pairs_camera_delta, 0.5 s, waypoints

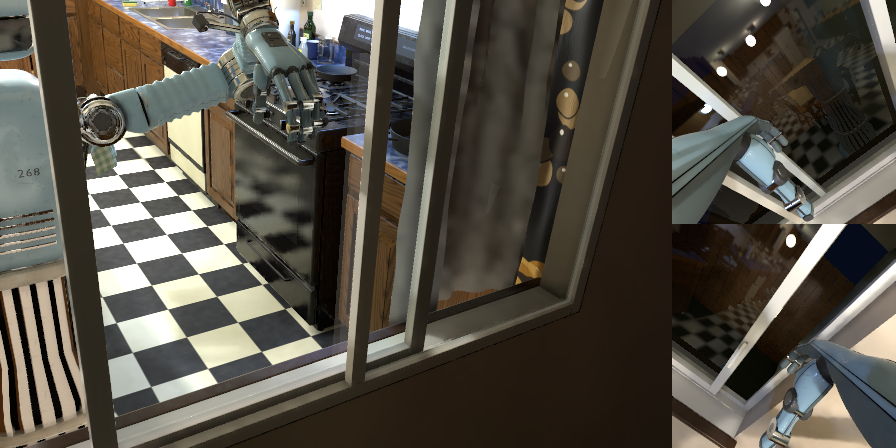R -500 -18 887, -6 90 44, 53 40 -75, 108, tips 16 23 126, 25 155 127, 7 155 127, -11 156 122, -28 156 103. L -93 -164 1081, -6 90 44, -53 -40 75, 104, tips 24 -28 129, 25 -151 128, 6 -147 129, -11 -150 123, -29 -156 103. Camera 1680, 6 -90 -44

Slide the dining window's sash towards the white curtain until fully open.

R: position x=+0 y=+0 z=+0 | L: position x=+0 y=+0 z=+0 grip=-36 thumb thumb_x=+18 thumb_y=-31 thumb_z=+0 index index_x=+0 index_y=+8 index_z=-1 middle middle_x=+0 middle_y=+6 middle_z=-1 ring ring_x=+0 ring_y=+9 ring_z=-1 little little_x=-1 little_y=-3 little_z=-3
